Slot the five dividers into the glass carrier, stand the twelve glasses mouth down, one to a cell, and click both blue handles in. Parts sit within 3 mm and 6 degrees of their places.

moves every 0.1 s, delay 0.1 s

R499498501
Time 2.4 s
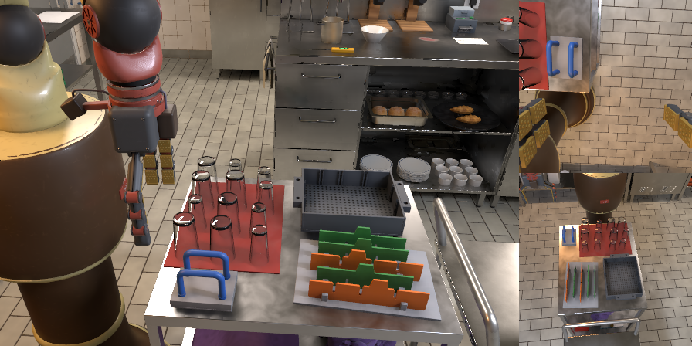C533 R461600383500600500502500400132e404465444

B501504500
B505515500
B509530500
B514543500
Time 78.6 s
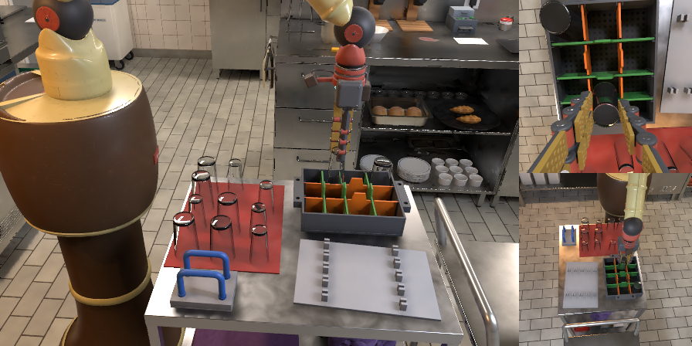C533 R547629482500600500492500400032e465494499

R499500499
R499501499
R499504499
R499506500
R498510501
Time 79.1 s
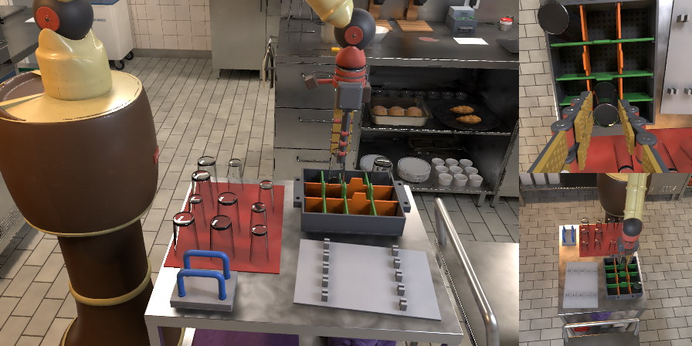C533 R547630481500600500492500400032e466495499

R498514501
R498517501
R499519500
R499519500
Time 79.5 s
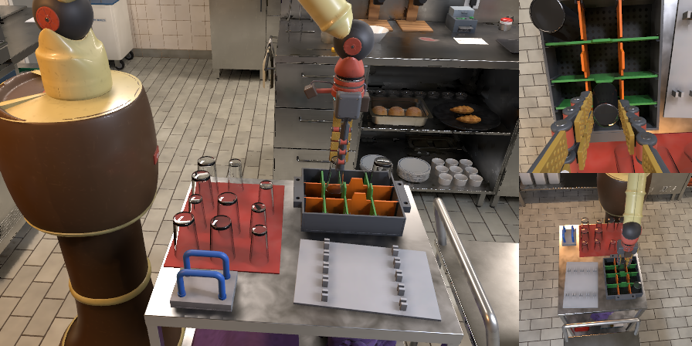C533 R547636481500600500492500400032e468498499

R498520500
R499518501
R498516501
R499511501
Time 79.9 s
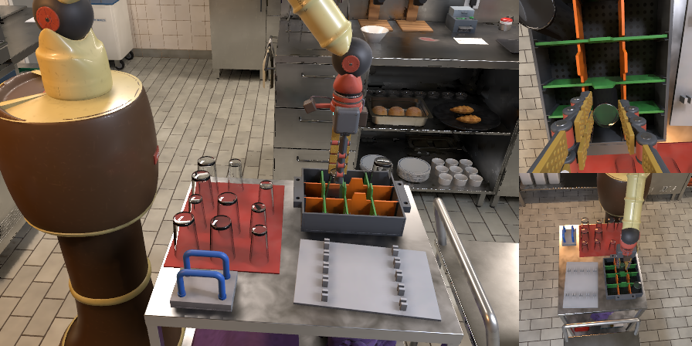C533 R547645481500600500492500400032e471503498

R499505500
R498501500
hold
hold
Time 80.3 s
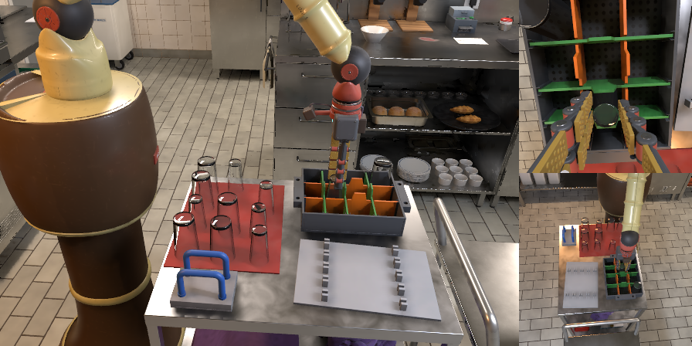C533 R547649481501600500492500400032e472505498

hold
R498500501500499501515
R498499501500499500508
R498499501500500500500
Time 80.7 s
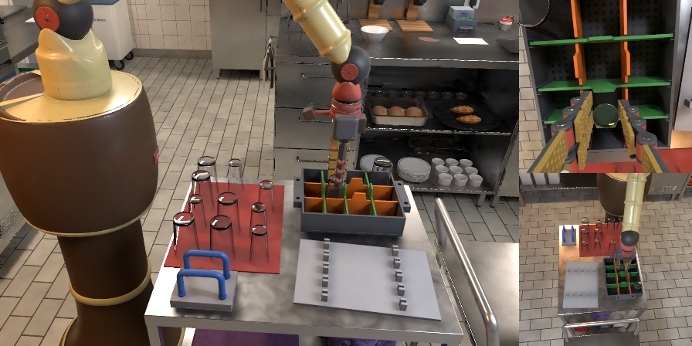C533 R547649481500600500492500400032e472505498

hold
hold
R499498500
hold
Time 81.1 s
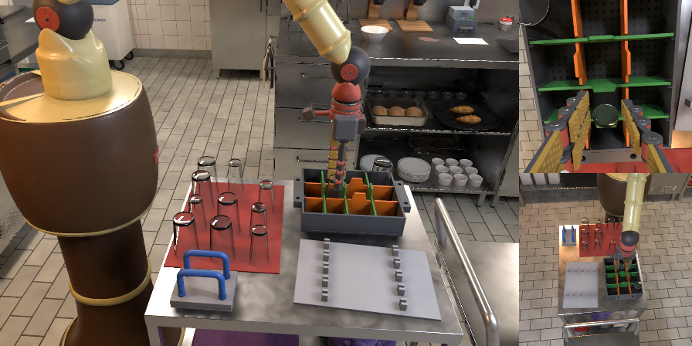C533 R547649481500600500492500400040e472505498

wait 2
R499492500
R498485500
R494474500
R487470500500500500505
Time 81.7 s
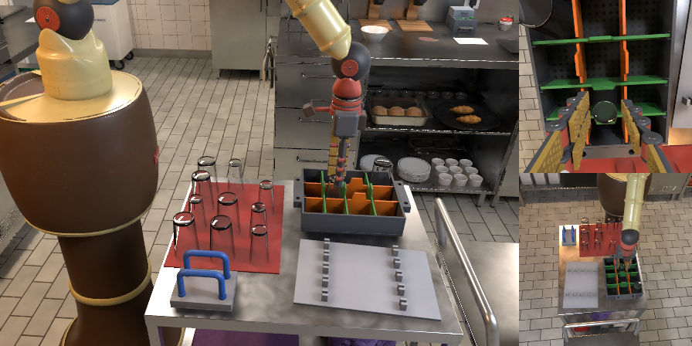C533 R547645481500600500492500400040e471504498

R476474498
R463486496
R452496495
R446500494
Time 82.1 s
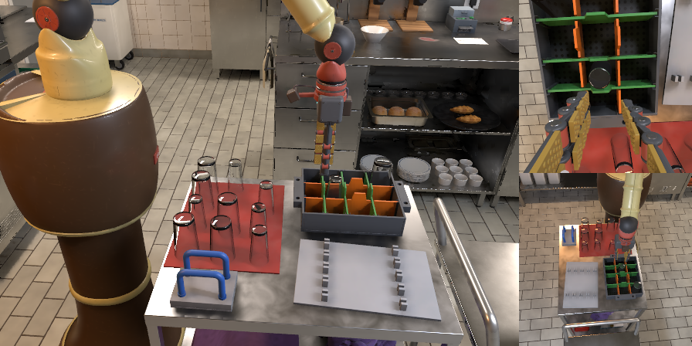C533 R535637480501600500492500400040e463494498

R445502494
R448502495
R457502496
R466502497
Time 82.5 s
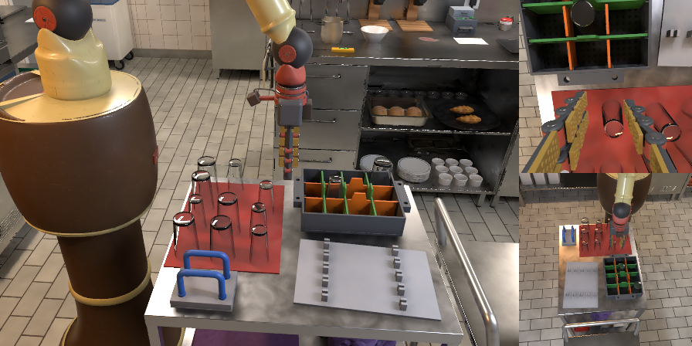C533 R514639478501600500492500400045e453486497

R478500498
R485500499
R491499500
R494499500
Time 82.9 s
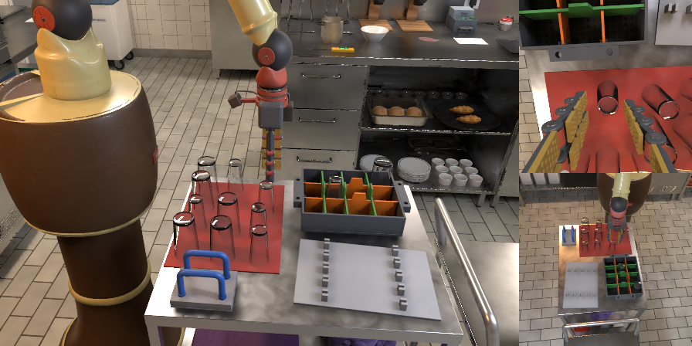C533 R506639477501600500492500400045e448484496

R497498500
hold
hold
hold
R499504500
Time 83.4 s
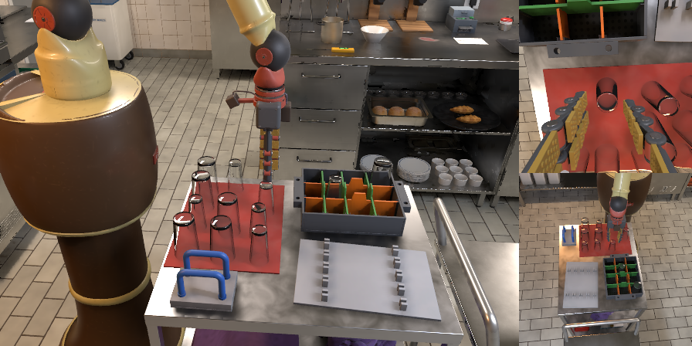C533 R505639477500600500492500400045e448484496

R499510499
R499517499
R500520499
R499517500
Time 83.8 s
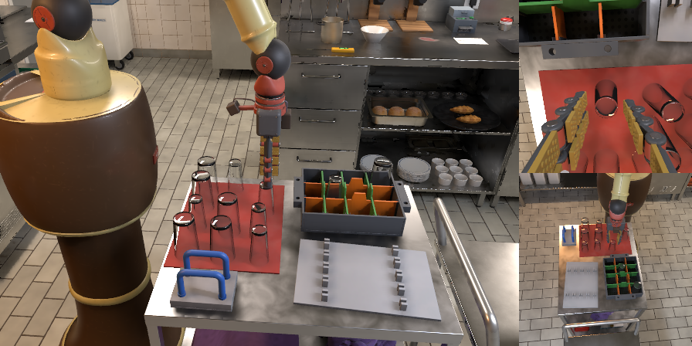C533 R505645476500600500492500400045e450486495

R499511500500500500482
R499504500
R498502501
hold
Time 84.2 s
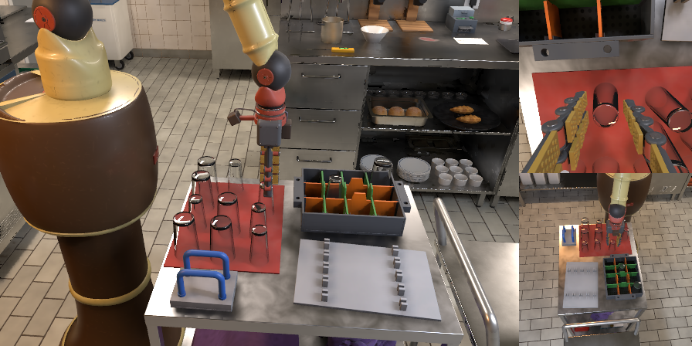C533 R505650476500600500492500400044e453490494

hold
R499499500
hold
hold
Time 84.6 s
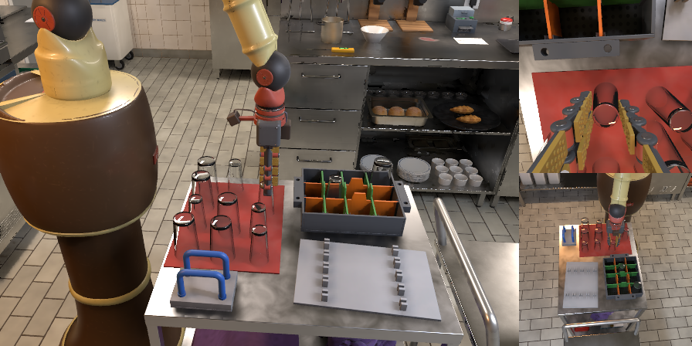C533 R505650476500600500492500400032e453490494

hold
R499493500499500500492
R499484500
R501470501
R503459502500499500500
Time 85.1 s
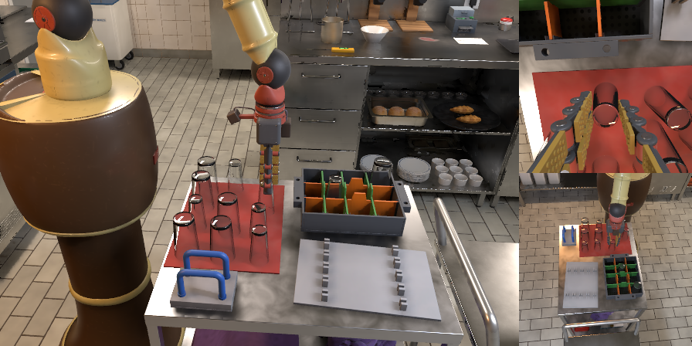C533 R505648476500600500492500400032e452489494

R513455504500498500500
R525458507500497500500
R540466509500495500500
R547475511501494500500
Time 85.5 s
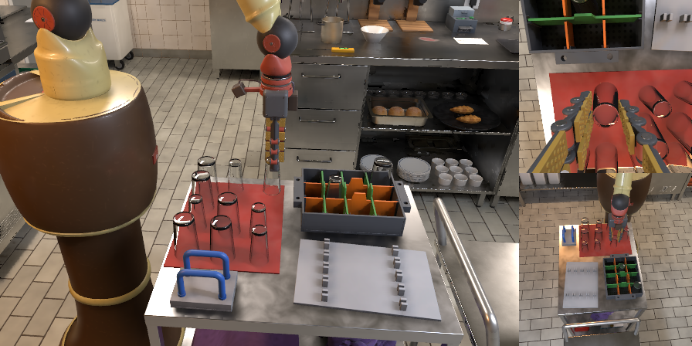C533 R510631477500600499494499400032e446481498

R546483511501494500500
R539488509500495500500
R528497507500496499500
R517507505500497499500
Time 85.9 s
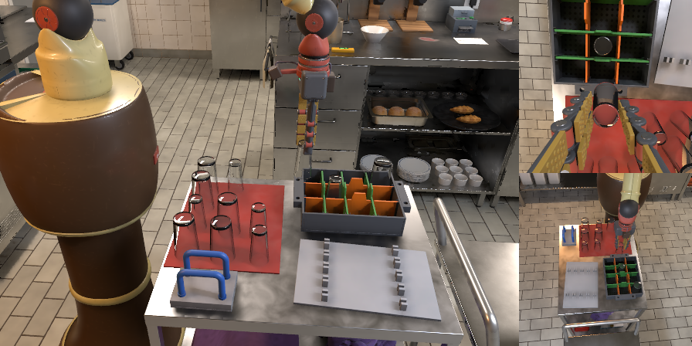C533 R529624481499600500502500400032e453483500

R508512503
R503510501
R500506500
R499503500
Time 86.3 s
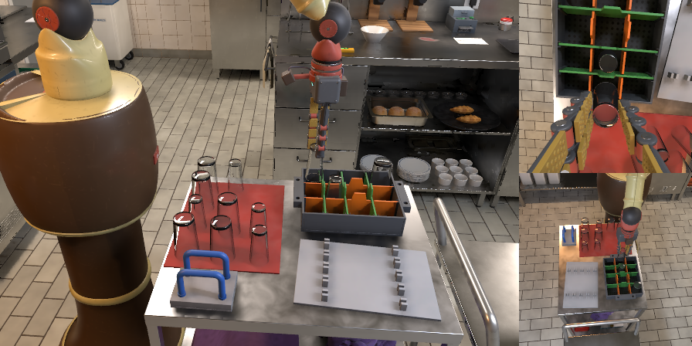C533 R534628483499600500505500400032e458487500

hold
hold
hold
R499499501
R499500502
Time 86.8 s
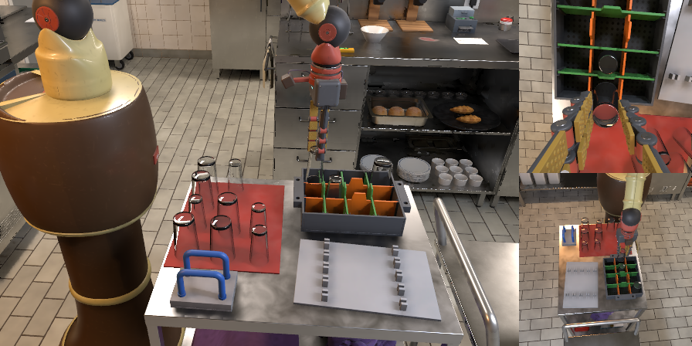C533 R534629483500600500505500400032e458488500

R499501502
R499502501
R499503500
R499504500
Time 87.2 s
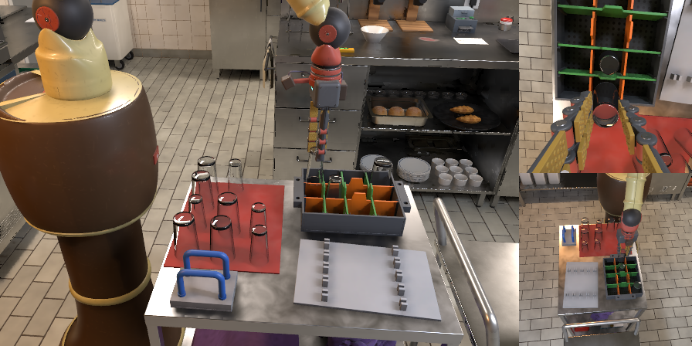C533 R534630483500600500505500400032e459489500

R499508500
R499513500
R498517500
R498519501
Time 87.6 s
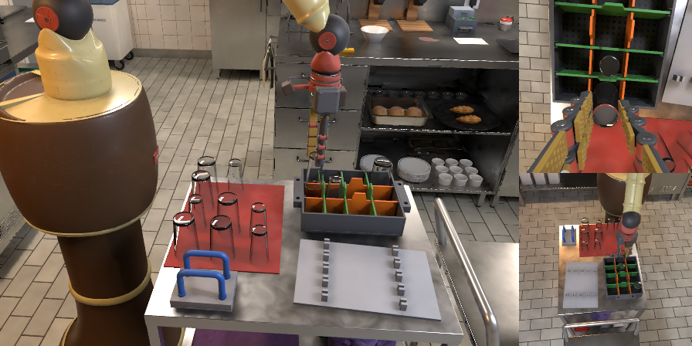C533 R534634483500600500505500400032e461491500

R498520501
R499519501
R499518500
R499516500
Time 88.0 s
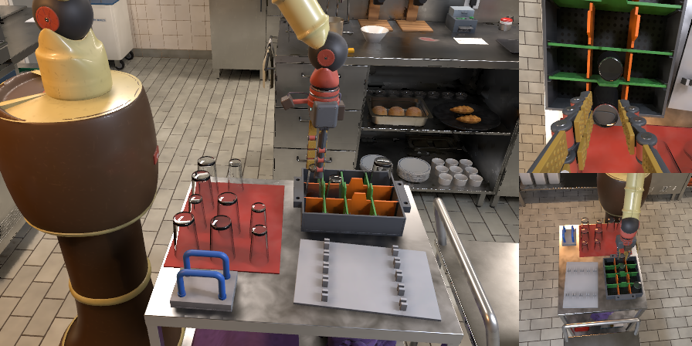C533 R534643483499600500505500400032e464496499

R498511500
R498506500
hold
hold
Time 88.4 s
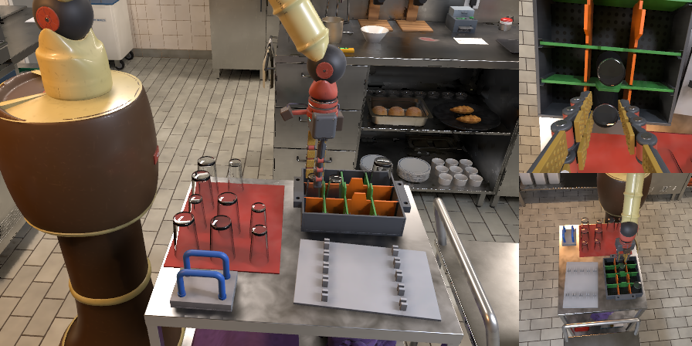C533 R534649483500600500505500400032e467499498

R499499501500500500514
R499499501500500500508
hold
hold
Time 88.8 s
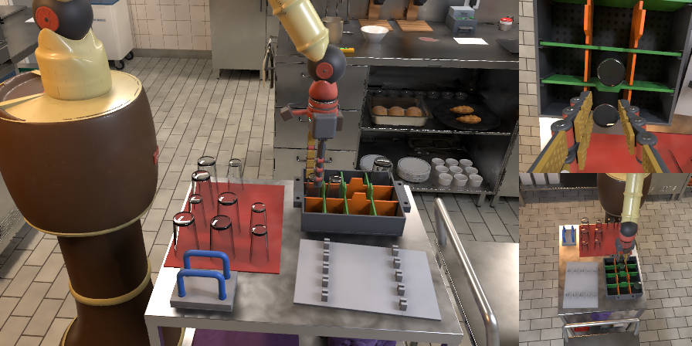C533 R534649483500600500505500400033e467499498

hold
R499497500
hold
hold
